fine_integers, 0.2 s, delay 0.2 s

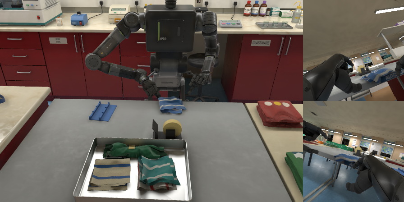R 265 -61 778, 53 52 -67, 77 4 64, 33, tips 15 13 124, 15 80 126, 6 44 74, -10 40 66, -21 39 60. L 277 112 849, 77 -53 -36, -42 0 -91, 41, tips 15 -8 124, 15 -85 125, 7 -43 74, -10 -40 66, -21 -39 59. Base. Camera 1566 -72 1520, -86 -2 -51, -2 100 0
26523,-6101,77770,17099,21878,12323,3333,1505,1350,12449,1526,7996,12573,610,4369,7449,-966,4039,6609,-2141,3901,5962,27663,11197,84878,-13060,18889,-14782,4097,1499,-834,12442,1471,-8513,12537,659,-4348,7391,-1023,-3998,6630,-2103,-3913,5944,0,0,0

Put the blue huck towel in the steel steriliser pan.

26836,-6146,78219,15106,20445,13872,3779,1500,1066,12450,1525,8276,12573,606,4402,7418,-968,4017,6668,-2151,3911,6010,26804,8600,82309,-12468,18492,-14995,4091,1490,-812,12439,1477,-8453,12538,657,-4348,7401,-1026,-3937,6544,-2067,-3916,5961,-1,0,1
